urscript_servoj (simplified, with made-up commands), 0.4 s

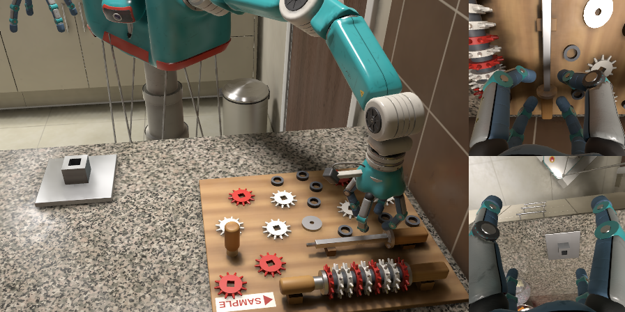R joints 100 13 -52 86 96 -110 5, 349 60 1178, 0 0 -100, 0 100 0, 126, tips 0 -73 123, 72 0 123, 0 72 123, -72 0 123. L joints 33 102 -86 42 -38 68 -145, 177 844 968, -1 0 -100, 12 -99 -1, 40, tips 0 27 123, 27 0 123, 0 -27 123, -27 0 123. Torso joints 500. Base. Camera 800 1115 1568, -57 -57 -59, -70 71 0
right: servoj([1.7417, 0.2260, -0.9136, 1.4994, 1.6840, -1.9198, 0.0934])
right: rq_move(0)
right: set_thumb([0.000, -0.073, 0.123])
right: set_index([0.072, 0.000, 0.123])
right: set_middle([0.000, 0.072, 0.123])
right: set_ring([-0.072, 0.000, 0.123])
left: servoj([0.5676, 1.7803, -1.4981, 0.7328, -0.6636, 1.1948, -2.5393])
left: rq_move(173)
left: set_thumb([0.000, 0.027, 0.123])
left: set_index([0.027, 0.000, 0.123])
left: set_middle([0.000, -0.027, 0.123])
left: set_ring([-0.027, 0.000, 0.123])
set_torso([0.500])
set_base([0.000, 0.000, 0.0000])

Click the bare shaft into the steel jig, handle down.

right: servoj([1.7414, 0.2264, -0.9134, 1.5002, 1.6841, -1.9199, 0.0938])
left: servoj([0.5066, 1.7021, -1.5010, 0.6914, -0.6156, 1.1365, -2.5616])
left: rq_move(192)
left: set_thumb([0.000, 0.020, 0.124])
left: set_index([0.020, 0.000, 0.123])
left: set_middle([0.000, -0.020, 0.123])
left: set_ring([-0.020, 0.000, 0.123])
set_base([0.000, 0.000, 0.0001])
